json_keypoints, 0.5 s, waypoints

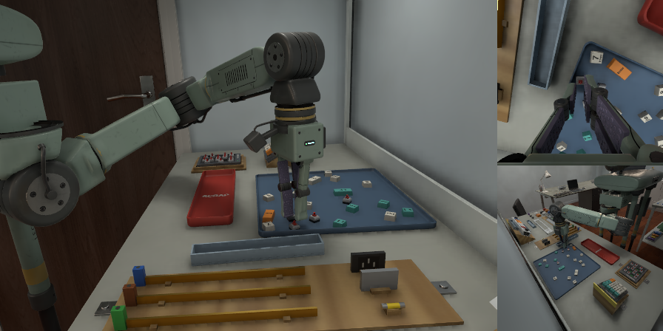R 669 -40 45, 0 0 -100, -31 95 0, 11. Base. Camera 561 -579 288, 5 96 -29, 100 -7 -6
{"arm": {"points": [668.2, -40.1, 164.9, 673.5, -54.9, 44.9, 663.9, -25.0, 44.9]}, "base": [0.0, 0.0, 0.000]}

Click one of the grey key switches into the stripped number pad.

{"arm": {"points": [667.9, -39.9, 154.3, 673.3, -54.8, 34.3, 663.7, -24.9, 34.3]}, "base": [-0.2, 0.0, 0.000]}
